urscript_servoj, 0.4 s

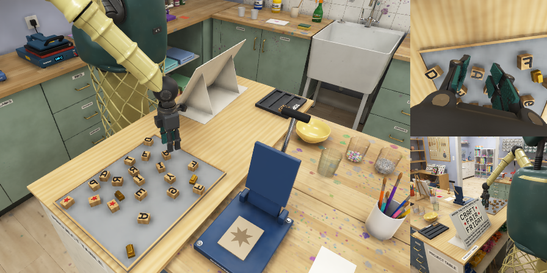R joints 135 45 9 118 105 39 -21, 609 -401 71, 0 0 -100, 90 -44 0, 46. Torso joints 755. Base. Camera 1212 -1015 770, -46 64 -62, 81 58 0
servoj([2.3602, 0.7776, 0.1580, 2.0512, 1.8348, 0.6756, -0.3710])
rq_move(150)
set_torso([0.755])
set_base([0.000, 0.000, 0.0000])

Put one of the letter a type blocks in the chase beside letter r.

servoj([2.3590, 0.7844, 0.1462, 2.0486, 1.8241, 0.6735, -0.3758])
set_base([0.000, 0.000, -0.0004])
